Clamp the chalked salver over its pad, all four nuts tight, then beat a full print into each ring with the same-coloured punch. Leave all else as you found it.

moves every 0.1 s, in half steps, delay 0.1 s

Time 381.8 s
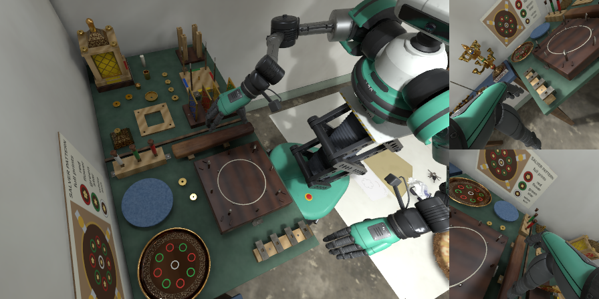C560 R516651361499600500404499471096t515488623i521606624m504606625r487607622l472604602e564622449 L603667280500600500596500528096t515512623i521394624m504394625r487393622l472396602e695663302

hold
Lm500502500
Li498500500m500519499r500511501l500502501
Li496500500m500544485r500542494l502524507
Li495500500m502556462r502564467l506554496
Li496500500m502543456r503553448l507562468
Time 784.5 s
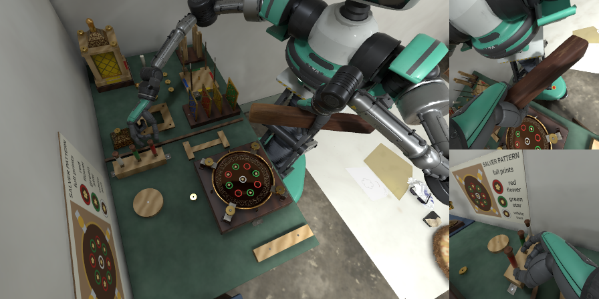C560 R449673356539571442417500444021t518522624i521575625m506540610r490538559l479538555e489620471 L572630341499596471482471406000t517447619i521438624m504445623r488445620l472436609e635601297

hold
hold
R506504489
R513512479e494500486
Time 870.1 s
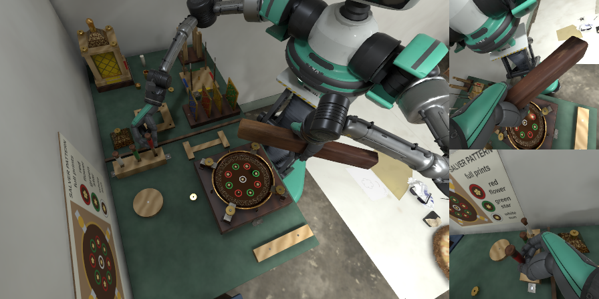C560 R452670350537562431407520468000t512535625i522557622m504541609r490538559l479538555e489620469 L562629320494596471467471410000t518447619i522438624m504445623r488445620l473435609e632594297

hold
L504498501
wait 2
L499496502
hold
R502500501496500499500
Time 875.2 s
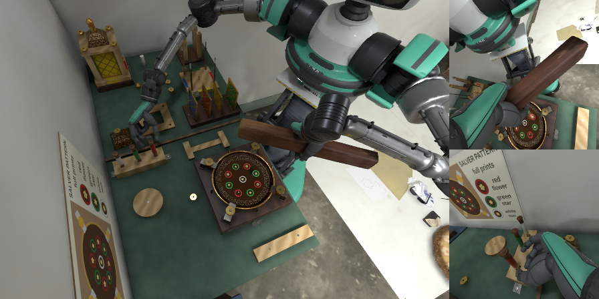C560 R449674356540566436412509454020t512522624i521575625m505540610r490538559l479538555e490621471 L563629320494596471467471410000t518447619i522438624m504445623r488445620l473435609e632594297

R501490498503480518500
R501492498503488511500
R500496500501494504500
hold
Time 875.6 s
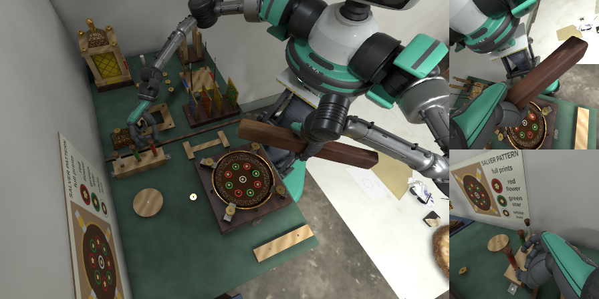C560 R449673355539571442417501444020t512522624i521575625m505540610r490538559l479538555e490622470 L563629320494596471467471410000t518447619i522438624m504445623r488445620l473435609e632594297

hold
hold
R507504492
R514510481
R518514476499500502500
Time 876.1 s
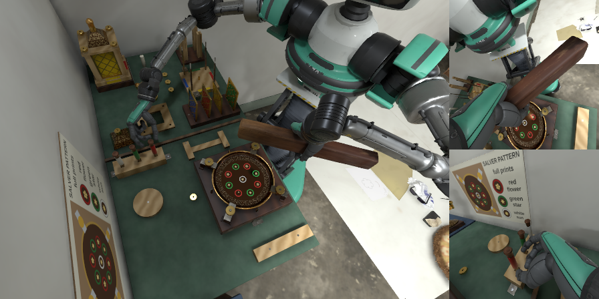C560 R449673355540571442417500444020t512522624i521575625m505540610r490538559l479538555e490622470 L563629320494596471467471410000t518447619i522438624m504445623r488445620l473435609e632594297

R518514476e495502484
R514510481
R508506488500502500500
R504502495
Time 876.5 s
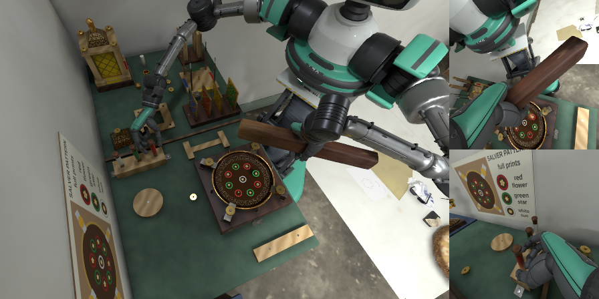C560 R452676351539571442417500444020t512522624i521575625m505540610r490538559l479538555e489623467 L563629320494596471467471410000t518447619i522438624m504445623r488445620l473435609e632594297

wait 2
R502500501
hold
Rt501509500i500493500
Rt501512501i502494501
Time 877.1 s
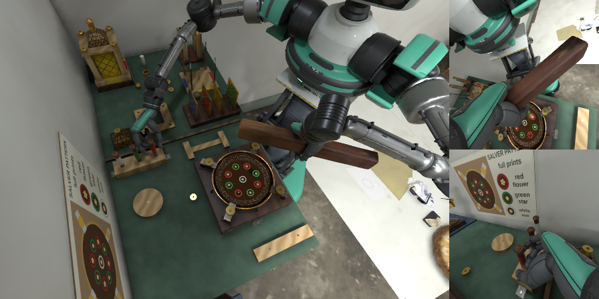C560 R453677349539571442417500444020t512522624i521575625m505540610r490538559l479538555e489623466 L563629320494596471467471410000t518447619i522438624m504445623r488445620l473435609e632594297

Rt501513500i501487497
Rt502513499i501487497
Ri499488497
Ri499488495
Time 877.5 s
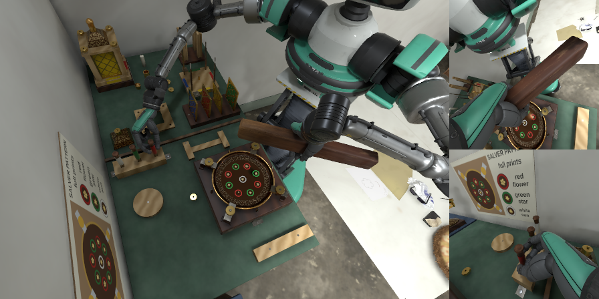C560 R453677349539571442417500444003t513534625i522563623m505541610r490538559l479538555e489623466 L563629320494596471467471410000t518447619i522438624m504445623r488445620l473435609e632594297

Rt501509498i499488495
Rt502516496
R500498500t503522493m500499499
Rt503525492m500498499
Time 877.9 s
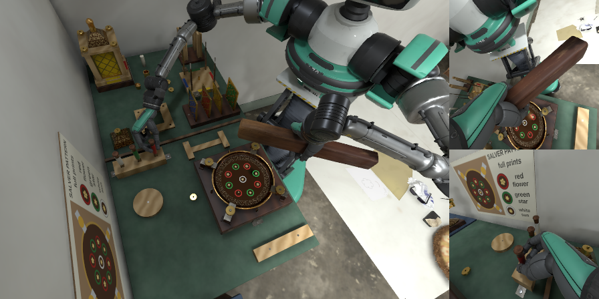C560 R453677350539571442417500444000t514534625i522558622m505541610r490538559l479538555e489623466 L563629320494596471467471410000t518447619i522438624m504445623r488445620l473435609e632594297

Rt503528489m500498499
Rt504529488m500499499
hold
hold
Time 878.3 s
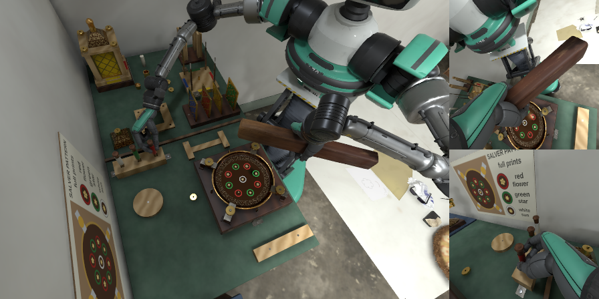C560 R453677350539571442417500444000t515538625i523561623m505541610r490538559l479538555e489623466 L563629320494596471467471410000t518447619i522438624m504445623r488445620l473435609e632594297

Rt498503498m500497499
Rt498504498m500495499
R498496499t498505497m501494498
Rt499511496
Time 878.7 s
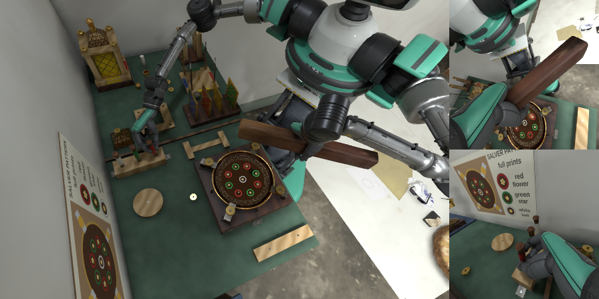C560 R453677349539571442417500444000t515537625i523560623m505539609r490538559l479538555e489623466 L563629320494596471467471410000t518447619i522438624m504445623r488445620l473435609e632594297

R500498500t500516494m501499499
Rt500521493m500502500
hold
R502494501t497509498m499504501
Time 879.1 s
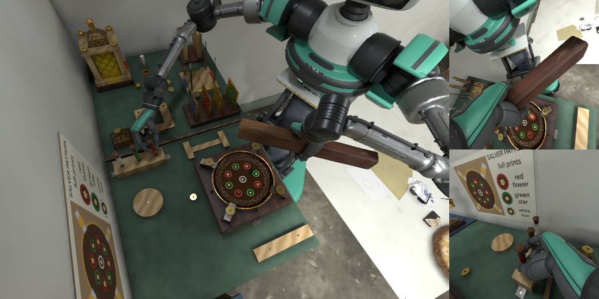C560 R453676349539571442417500444000t516537624i522559622m506538609r490538559l479538555e489623466 L563629320494596471467471410000t518447619i522438624m504445623r488445620l473435609e632594297

R500488500t498511498m499505502 L501496503500498500500
R500474500t498514497
R500458500t499518495m500504503 L501498503502496501500
R503442499t499520492 L501498503502496501500
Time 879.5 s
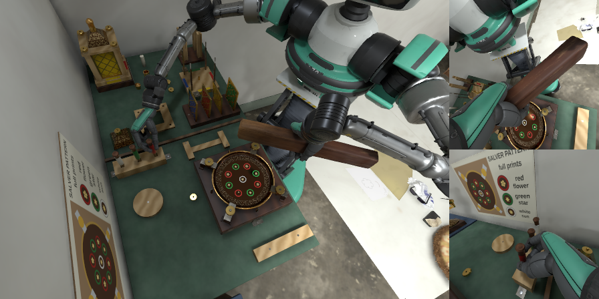C560 R453675349539571442417500444000t516537625i523560623m505541609r490538559l479538555e489622467 L563629320494596471467471410000t518447619i522438624m504445623r488445620l473435609e632594297

R505432497t499519491m500499502 L503498503500494500500
R514430494500496500500 L503498503500492500500i498514495l501501500
R525432489500494500500t496504497m501495499 L503498503499490502500
R537440482500492500500t497506496m500494499 L503498505502490501500
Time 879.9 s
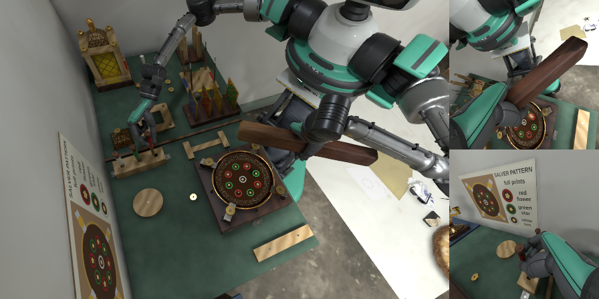C560 R453664349539571442417500444000t516539625i523561623m505542610r490538559l479538555e488618469 L563629321496596471470471409000t518447619i522438624m504445623r488445620l473435609e633594297

R547448477500490500500t496508495m500494498 L505498506502490501500
R555460473500488500500t497513495 L505500506500488500500
R560474469500488500500t497519493m499500499 L505500506500486500500
R565486468500488500500t496519494m499503500e493494481 L505500506500486500500
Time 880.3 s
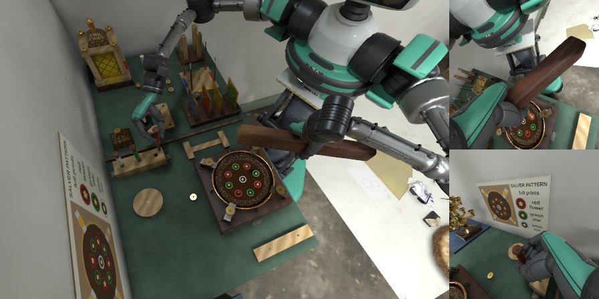C560 R463651344543572445421500438000t516535624i522557622m505536609r490538559l479538555e487616468 L564630321498596471478471407000t517447619i520438624m504445623r488445620l474435609e634594297

R565494468500486500500e494498479 L502498507502486501500
R567496469500486500500 L502500507501488503500i500514496l500501500
R567500469500486500500 L505500506500488500500
R567500469500486500500 L505498506500486500500
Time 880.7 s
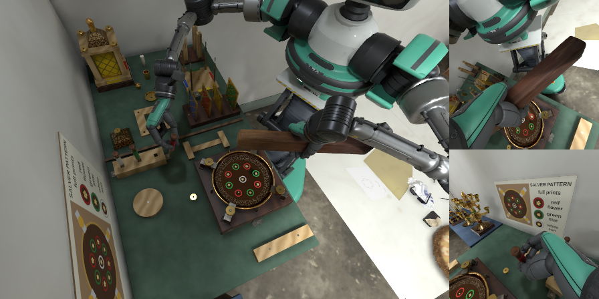C560 R477650338548572449427500431000t514537624i523559623m504539608r490538559l479538555e486616464 L564630323500596471488471405000t517447619i520438624m504445623r488445620l474435609e636595297

R567500469500486500500 L503498505500486500500
R567498469500486500500 L503498505501486503500
R565498468502486501500 L505500506502488501500
R567498467502488501500 L504500508500488500500
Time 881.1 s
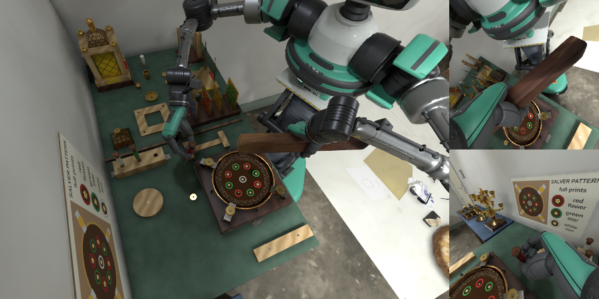C560 R490650332552572454434500424000t514537624i523559623m504539608r490538559l479538555e486618458 L565631323503596471497471404000t518447619i521438624m504445623r488445620l473435609e638595297

R567498467500488500500 L503500505500488500500
R567498469500486500500e499504462 L503498505499490502500
R565498468500486500500e500502460 L503496503502492501500
R565500468500486500500 L503496503502494501500
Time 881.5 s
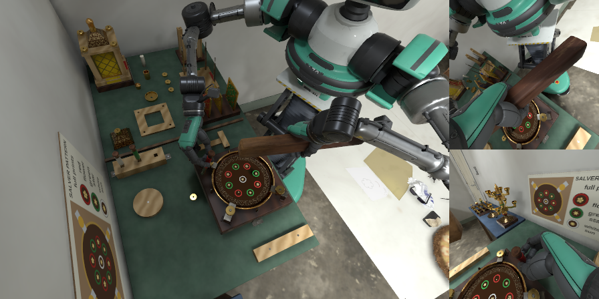C560 R502650326556572459441500419000t514537624i523559623m504539608r490538559l479538555e486620450 L565631324506596471504471404000t518447619i521438624m504445623r488445620l473435609e639595297

R565508468500488500500 L501498503500496500500
R564516470500488500500 L501498504499496502500t503484491l499501500
R562526471500488500500
R554532475500490500500 L501496503500498500500
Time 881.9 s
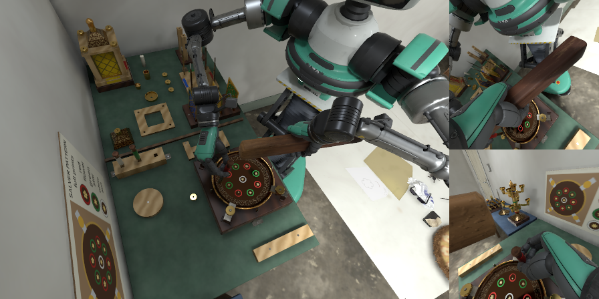C560 R518652319560573466450501414000t514537624i523559623m504539608r490538559l479538555e487622441 L566631325507596471508471405000t518447619i521438624m504445623r488445620l473435609e640595297

R545534478500492500500
R535528484500492500500
R524520491
R512510495
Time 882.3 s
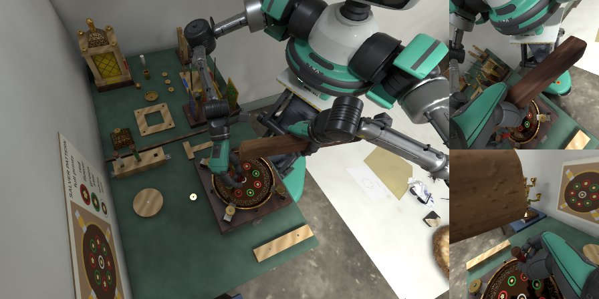C560 R527658315562573470455501411000t514537624i523559623m504539608r490538559l479538555e489627435 L566631325507596471509471405000t518447619i521438624m504445623r488445620l473435609e640595297

hold
R502498501
hold
hold
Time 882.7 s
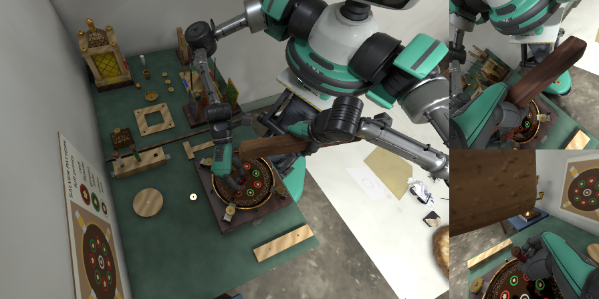C560 R529660314562573471456501410000t514537624i523559623m504539608r490538559l479538555e490627434 L566631325507596471509471405000t518447619i521438624m504445623r488445620l473435609e640595297

hold
R500498500501500498500
R499500502504500495500
R499502502507500490500
R497506501509500484500e498496493
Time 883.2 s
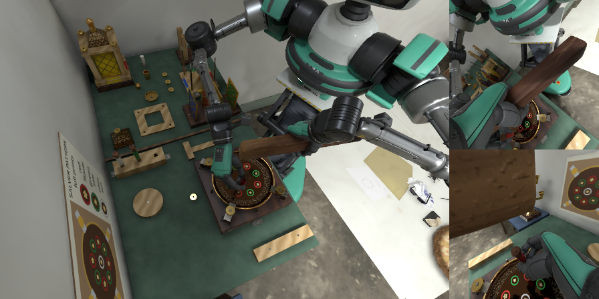C560 R529660314563572471456503410000t514537624i523559623m504539608r490538559l479538555e490627434 L566631325507596471509471405000t518447619i521438624m504445623r488445620l473435609e640595297

R497508501510498480500 Lt503485492l500502500
R497510501510500480500
R499506502509500484500
R499504502507500492500
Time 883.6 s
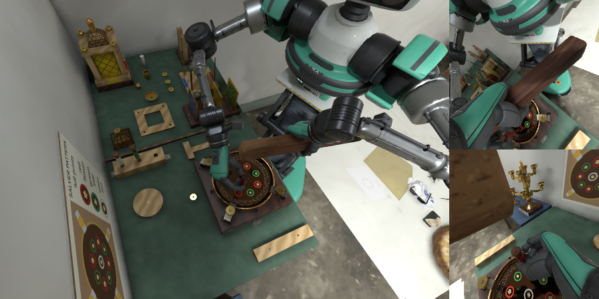C560 R529662314572566477458515411000t514537624i523559623m504539608r490538559l479538555e490628432 L566631325507596471509471405000t518447619i521438624m504445623r488445620l473435609e640595297

R499500502503500497500
hold
R500498500
hold
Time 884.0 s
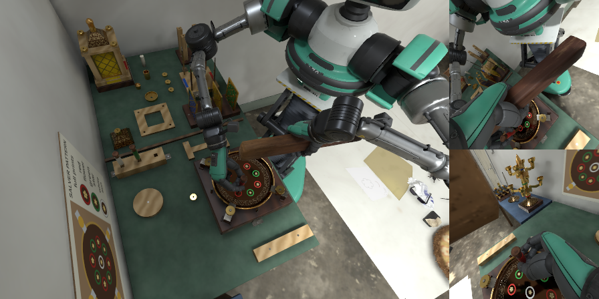C560 R529662314575563479458519411000t514538624i523559623m504539608r490538559l479538555e491628432 L566631325507596471509471405000t518447619i521438624m504445623r488445620l473435609e640595297

hold
R502500501
R502502501
R501506503
R499506502
R499504502
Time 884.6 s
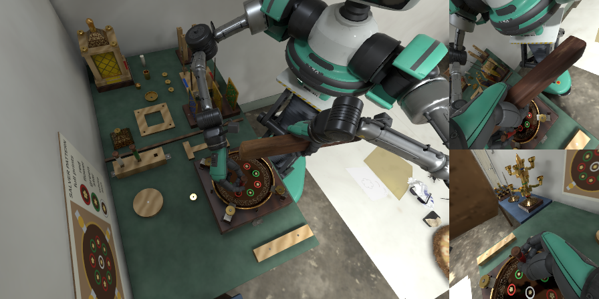C560 R529663314574563479458519411000t514537624i523559623m504539608r490538559l479538555e491628432 L566631325507596471509471405000t518447619i521438624m504445623r488445620l473435609e640595297

R500502500
hold
R502502501 Lt502485492l501502500
R501504503
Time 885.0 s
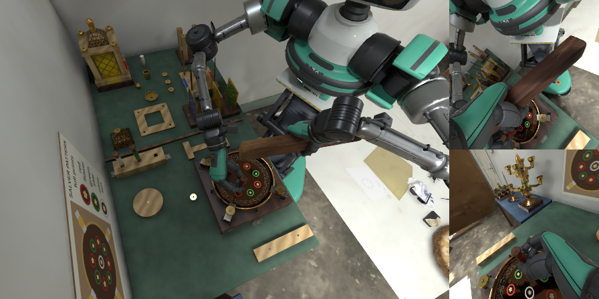C560 R529664314574563478458519411000t514537624i523559623m504539608r490538559l479538555e491629432 L566631325507596471509471405000t518447619i521438624m504445623r488445620l473435609e640595297

hold
hold
L500498500
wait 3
R500504500
hold
hold
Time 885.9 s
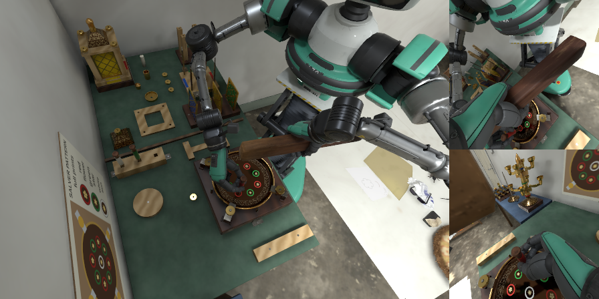C560 R529664314574563478458519411000t514537624i523559622m504539608r490538559l479538555e491629432 L566631325507596471509471405000t518447619i521438624m504445623r488445620l473435609e640595297

hold
L500494485
L501494469
L503494459502502501500e510494501
L502494461
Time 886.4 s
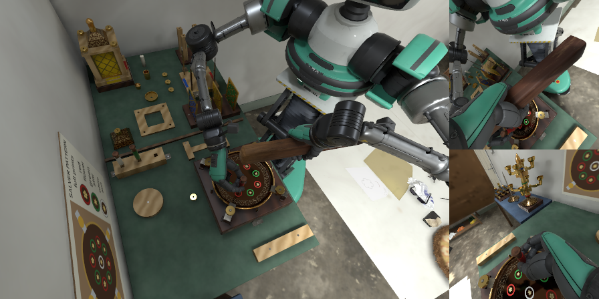C560 R529664314574563478458519411000t514537624i523559622m504539608r490538559l479538555e491629432 L566631321507596471509471405000t518447619i521438624m504445623r488445620l473435609e641596297

L502494475
L500520494
L502642513
L507728523e522574503
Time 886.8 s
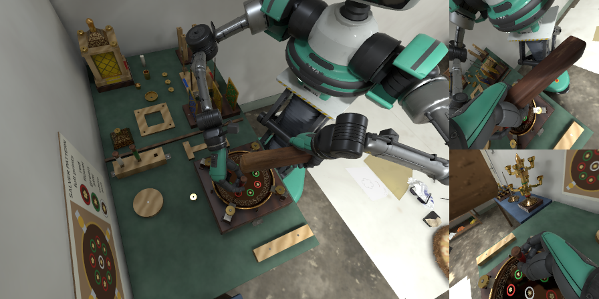C560 R529664314574563478458519411000t514537624i523559622m504539608r490538559l479538555e491629432 L566634317507596472508471405000t518447619i521438624m504445623r488445620l473435609e642595298

L506566508e510518501
L494330486e488442498
R501504504 L492290485
L500404500
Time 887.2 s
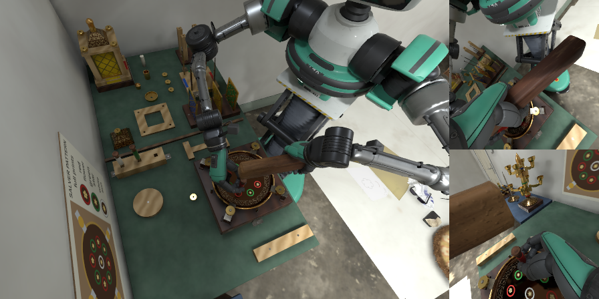C560 R529664314574563478458519411000t514537624i523559622m504539608r490538559l479538555e491629431 L567642317507596472508471405000t518448619i521438625m504445623r488445620l473435609e643599298

hold
Lt501484491l500502499
hold
hold
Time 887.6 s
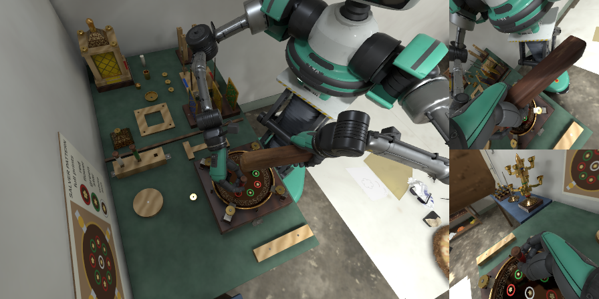C560 R529664314574563478458519411000t514538624i523559622m504539608r490538559l479538555e491629432 L566631317507596472508471405000t517448619i521438625m504445623r488445620l473436609e642595298

L497496501
hold
L498496499
hold
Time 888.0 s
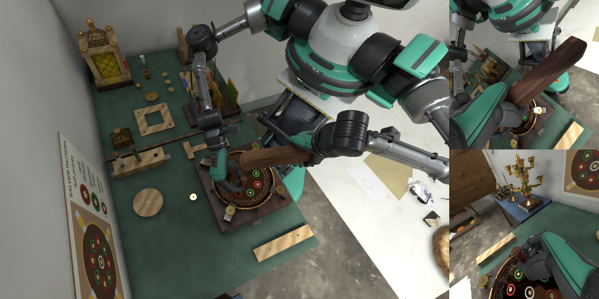C560 R529664314574563478458519411000t514538624i523559622m504539608r490538559l479538555e491629432 L566631317507596472508471405000t517447619i521438625m504445623r488445620l473436609e641595298

hold
hold
L502642513e521546500
L507740523e524578503
L508582509e510528501
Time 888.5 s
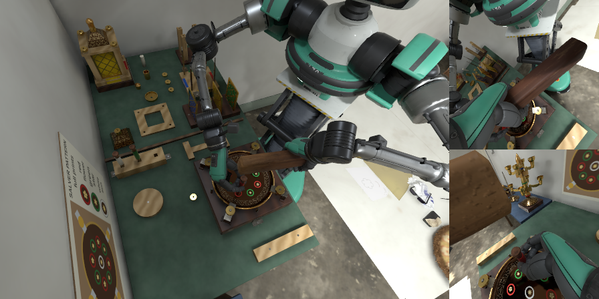C560 R529664315574563478458519411000t514538624i523559622m504539608r490538559l479538555e491629432 L566639317506596471509471405000t517447619i521438624m504445623r488445620l473436609e642598297

R500506500 L495330484l500501500e488446498
R501504504 L492292485e482432498
L500404500
hold
